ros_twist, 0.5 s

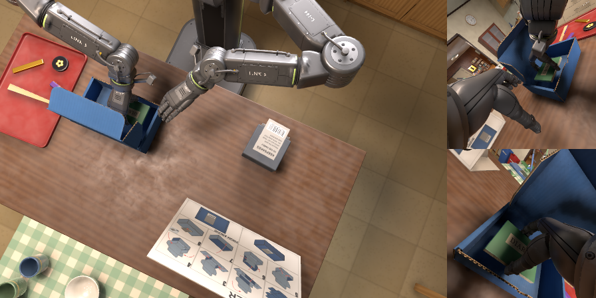R 503 -25 91, 0 -1 -100, 100 1 0, 70, tips 13 -2 105, 20 80 106, 5 80 105, -8 35 47, -18 35 43. L 441 119 176, 17 -12 -98, -81 55 -21, 81, tips 13 11 103, 18 -88 104, 4 -89 105, -10 -90 102, -24 -87 86. Base. Camera 607 341 1047, -12 -5 -99, -41 91 1

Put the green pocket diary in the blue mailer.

right_twist: {linear: {x: 0.015, y: 0.005, z: -0.119}, angular: {x: 0.00, y: 0.00, z: 0.00}}
right_gripper: {position: 0.055}
right_thumb: {thumb_x: 0.000, thumb_y: 0.000, thumb_z: 0.000}
right_index: {index_x: 0.000, index_y: 0.000, index_z: 0.000}
right_middle: {middle_x: 0.000, middle_y: 0.000, middle_z: 0.000}
right_ring: {ring_x: 0.000, ring_y: 0.000, ring_z: 0.000}
right_little: {little_x: 0.000, little_y: 0.000, little_z: 0.000}
left_twist: {linear: {x: 0.000, y: -0.001, z: 0.000}, angular: {x: 0.00, y: 0.00, z: 0.00}}
left_gripper: {position: 0.081}
left_thumb: {thumb_x: 0.000, thumb_y: 0.000, thumb_z: 0.000}
left_index: {index_x: 0.000, index_y: 0.000, index_z: 0.000}
left_middle: {middle_x: 0.000, middle_y: 0.000, middle_z: 0.000}
left_ring: {ring_x: 0.000, ring_y: 0.000, ring_z: 0.000}
left_little: {little_x: 0.000, little_y: 0.000, little_z: 0.000}
cmd_vel: {linear: {x: 0.000, y: 0.000}, angular: {z: 0.000}}
